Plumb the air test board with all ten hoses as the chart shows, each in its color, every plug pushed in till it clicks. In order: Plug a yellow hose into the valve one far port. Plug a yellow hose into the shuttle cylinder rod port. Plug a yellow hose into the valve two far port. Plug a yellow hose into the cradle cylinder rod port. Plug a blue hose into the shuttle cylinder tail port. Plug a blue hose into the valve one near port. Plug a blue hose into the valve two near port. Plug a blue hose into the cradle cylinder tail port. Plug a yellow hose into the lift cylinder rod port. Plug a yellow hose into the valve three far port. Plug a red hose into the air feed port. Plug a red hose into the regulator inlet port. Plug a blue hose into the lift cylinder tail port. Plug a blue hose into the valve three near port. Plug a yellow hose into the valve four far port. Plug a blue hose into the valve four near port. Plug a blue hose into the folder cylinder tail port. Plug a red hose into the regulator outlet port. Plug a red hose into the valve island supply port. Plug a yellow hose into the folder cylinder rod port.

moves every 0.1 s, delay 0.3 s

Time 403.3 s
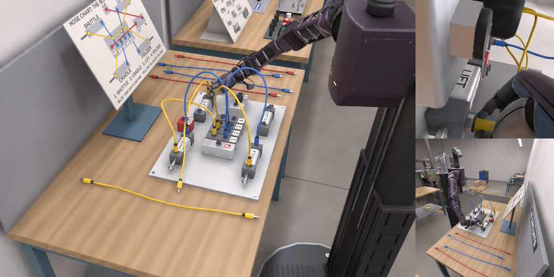C539 R502724596416552516472483405005t507528603i513553606m505538553r491536547l481536543e576655580

R512488497t503499501i500500499m500499506l500499503
R514483496t502501501i500499500r501498503l500500501e517477518
R514472494i500499500m500500504l500500501e520466521
R512461492r500499503l501500501
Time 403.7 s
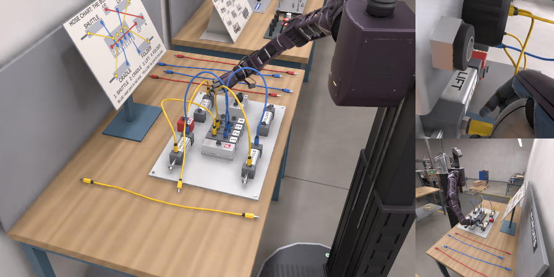C539 R504722595416552516472484406013t511522604i512557605m506537558r491535551l482533547e581651584

R512449490500500500500t501500500m500500502r500501503l501499503
R511442487
R510437485
R508436483
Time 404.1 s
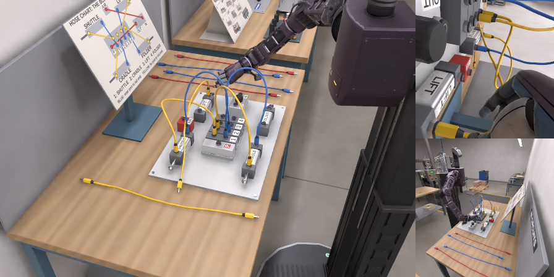C539 R509707593416552517471484406011t512523605i512557605m506537561r492533554l482533548e590634593

R505436481498501499500
R502437477496503497500
R497441471494506495500
R494447467492507493500
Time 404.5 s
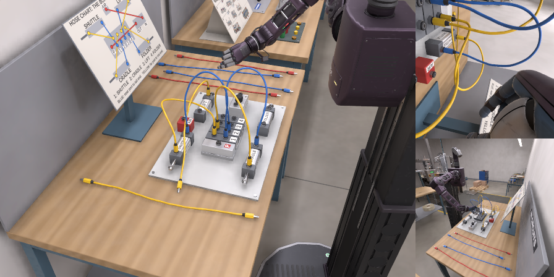C539 R513682586417553517470484406012t513523605i512557605m506536562r492534556l482533550e598610597

R493463472493506494500
R494481480495504495500
R495491486496504497500
R495493487496504497500
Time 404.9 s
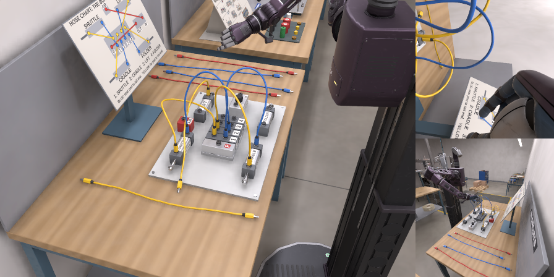C539 R511662575424562519460479411012t513523605i512557605m506536562r492534556l482533550e603596595

R495493486496503497500
R495493488497504497500e507517502
R496493485497503497500e509527502
R497493482496502497500e508530502
